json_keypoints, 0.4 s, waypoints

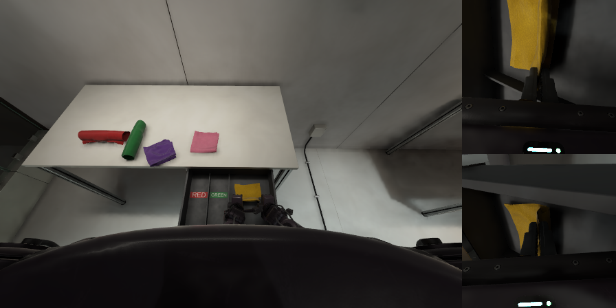R 357 -160 797, 56 12 -82, -83 0 -56, 4. L 357 -42 797, 56 -12 -82, -83 0 -57, 5. Base. Head 0 58. Camera 121 -2 1641, 53 0 -85, 0 -100 0
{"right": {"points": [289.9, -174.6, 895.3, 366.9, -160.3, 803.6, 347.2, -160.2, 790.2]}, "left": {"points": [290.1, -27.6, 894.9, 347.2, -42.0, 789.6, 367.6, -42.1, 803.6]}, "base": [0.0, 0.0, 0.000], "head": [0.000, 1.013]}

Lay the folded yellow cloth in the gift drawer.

{"right": {"points": [286.4, -175.6, 881.0, 354.9, -160.8, 782.8, 333.8, -160.7, 771.1]}, "left": {"points": [287.3, -27.5, 880.1, 334.8, -41.8, 770.2, 355.9, -41.8, 781.9]}, "base": [-0.2, 0.1, 0.000], "head": [0.000, 1.012]}
